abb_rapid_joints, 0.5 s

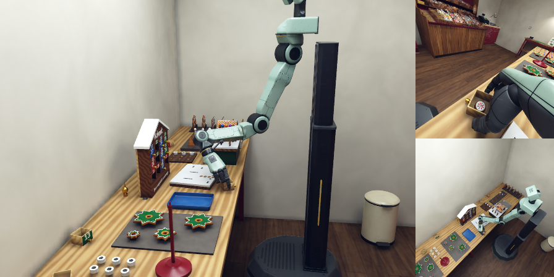R joints -34 21 69 40 -101 -73, 369 357 886, -30 -15 -94, -46 89 0, 46, tips 20 11 149, 20 101 150, 8 52 90, -13 49 80. Torso joints 789. Base. Camera 80 2046 1611, 21 -94 -28, -98 -21 -2
MoveAbsJ [-34.1,20.8,68.6,40.0,-100.9,-72.7], vmax, fine, tool0;
g_MoveTo 46.2;
Set_thumb [19.9,11.4,148.9];
Set_index [19.6,101.3,150.0];
Set_middle [8.1,52.2,89.8];
Set_ring [-13.3,48.5,79.8];
Set_torso [788.7];
Set_base [0.0,0.0,0.0];

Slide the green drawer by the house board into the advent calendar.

MoveAbsJ [-34.1,20.8,68.7,39.9,-100.8,-72.7], vmax, fine, tool0;
g_MoveTo 30.7;
Set_thumb [20.0,20.0,148.9];
Set_index [19.6,92.4,150.0];
Set_middle [8.1,52.2,89.9];
Set_ring [-13.2,48.5,79.9];
